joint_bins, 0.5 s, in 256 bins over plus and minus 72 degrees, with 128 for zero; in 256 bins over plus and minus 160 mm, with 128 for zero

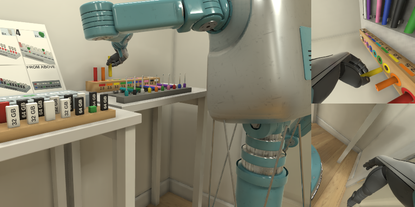R joints -31 10 0 78 -26 4 35, 151 -290 422, 1 0 -100, 100 1 1, 96, tips 15 -12 123, 21 106 124, 4 106 125. L joints 77 71 -69 119 39 -36 -21, 609 289 924, 78 29 -55, -35 94 0, 11, tips 15 -34 124, 24 -60 125, 6 -60 125. Torso joints 198. Base. Camera -417 802 962, 78 -59 -19, -60 -80 2

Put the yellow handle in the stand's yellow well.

128 128 128 128 128 128 128 255 128 128 128 128 128 128 128 128 128 127 128 128 128 127 128 129 0 128 128 128 128 128 128 128 128 128 128 128 128 128
